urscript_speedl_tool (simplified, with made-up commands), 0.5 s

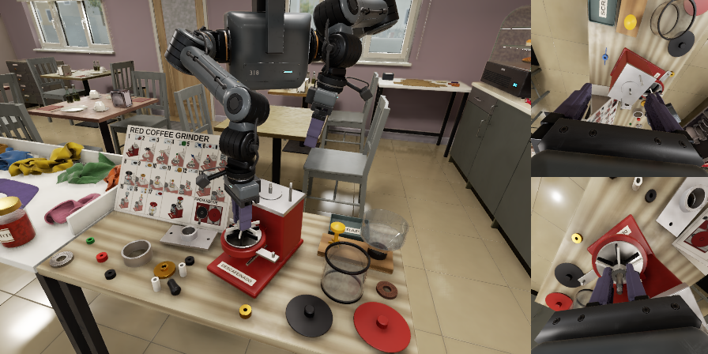R -55 431 575, 0 100 0, -51 0 86, 25. L 129 246 700, -20 98 6, -29 0 -96, 94. Base. Camera 1344, 0 47 88, 100 -1 0

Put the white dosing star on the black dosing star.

right: speedl(in_tool([0.000, 0.000, 0.000, 0.00, 0.00, -0.06]), a=5)
right: rq_move(151)
left: speedl(in_tool([0.000, 0.000, 0.000, 0.00, 0.00, 0.00]), a=5)
left: rq_move(0)
set_base([0.000, 0.000, 0.000])
